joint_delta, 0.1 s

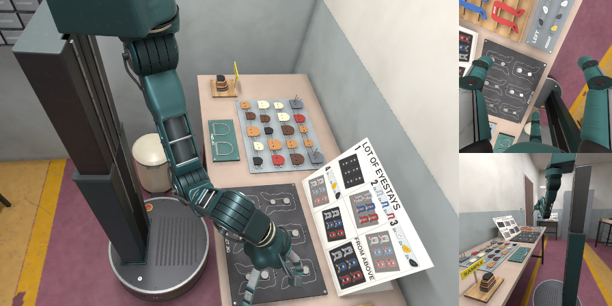R joints 64 34 109 36 -105 137, 350 -410 256, 9 -18 -98, -99 5 -10, 148, tips 0 -84 153, 73 42 153, -73 42 153. Torso joints 787. Base. Camera 190 -606 979, 11 60 -80, 99 -5 10

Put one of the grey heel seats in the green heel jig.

R505500502506498500500i500500500m500500500 B512500511
